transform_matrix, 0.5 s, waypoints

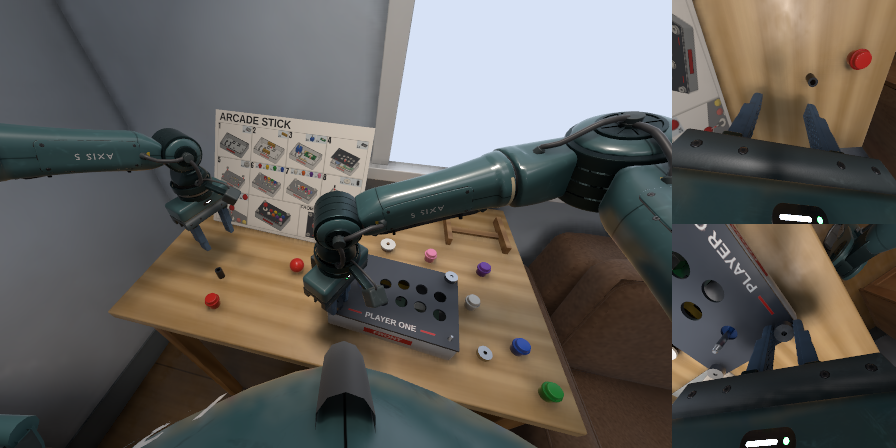R 354 6 70, 0 0 -100, -79 62 0, 24. L 498 280 90, 0 0 -100, -87 50 0, 54. Base. Camera 111 2 504, 72 2 -69, 3 -100 0
right matrix: -0.618 -0.786 0.002 0.354 -0.786 0.618 -0.002 0.006 0.000 -0.002 -1.000 0.070; gripper: 0.024
left matrix: -0.498 -0.867 -0.003 0.498 -0.867 0.498 -0.004 0.280 0.005 0.001 -1.000 0.090; gripper: 0.054
base: 0.000 0.000 0.000

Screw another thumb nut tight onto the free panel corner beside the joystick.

right matrix: -0.968 0.251 -0.001 0.355 0.251 0.968 -0.001 0.007 0.000 -0.001 -1.000 0.070; gripper: 0.018
left matrix: -0.498 -0.867 -0.003 0.498 -0.867 0.498 -0.004 0.281 0.005 0.001 -1.000 0.091
